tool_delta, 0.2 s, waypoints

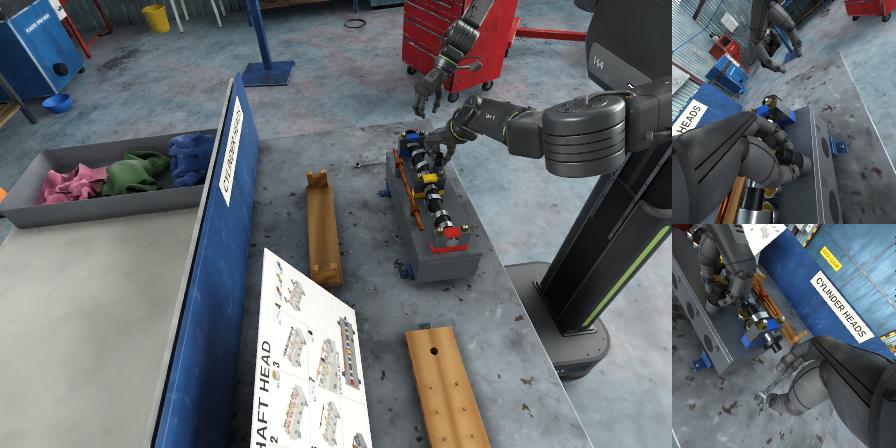R 217 581 963, 0 100 0, -89 0 -45, 29, tips 13 18 104, 20 60 105, 6 60 105, -8 34 55, -18 33 50. L 219 613 784, 0 100 0, 57 0 -82, 16, tips 12 -24 104, 20 -52 104, 6 -53 104, -8 -36 47, -18 -35 43. Base. Camera 773, -6 73 68, 100 9 0

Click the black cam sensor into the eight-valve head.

R501500499500500500501t499500500i499500500m500500501r500500500l500500500 L500500504500500499486t505469486i497513495m498513494r500500500l501501500 B500499500
